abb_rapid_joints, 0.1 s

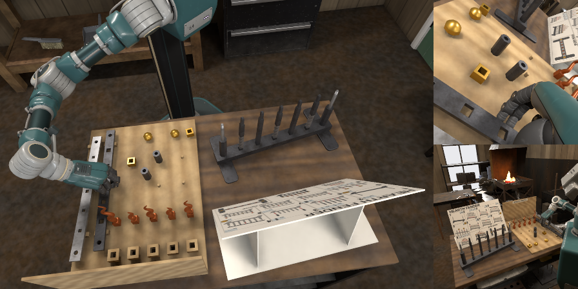R joints 136 117 -118 84 105 -93 -75, 288 -565 38, 0 0 -100, 64 77 0, 27, tips 15 26 125, 24 68 125, 6 67 125, -10 40 66, -21 39 59. Torso joints 566. Base. Camera 799 -569 823, -39 36 -85, 72 70 -4
MoveAbsJ [135.8,117.1,-118.2,84.0,105.3,-93.5,-75.5], vmax, fine, tool0;
g_MoveTo 26.6;
Set_thumb [15.3,26.0,124.7];
Set_index [24.1,68.0,125.0];
Set_middle [5.9,67.2,125.2];
Set_ring [-9.8,40.3,65.9];
Set_little [-21.0,38.8,59.1];
Set_torso [565.6];
Set_base [0.0,0.0,0.0];

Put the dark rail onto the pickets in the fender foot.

g_MoveTo 11.0;
Set_thumb [15.2,33.2,123.9];
Set_index [23.2,65.8,125.2];
Set_middle [6.1,63.8,124.6];
Set_ring [-9.9,40.0,66.1];
Set_little [-20.7,38.8,59.2];
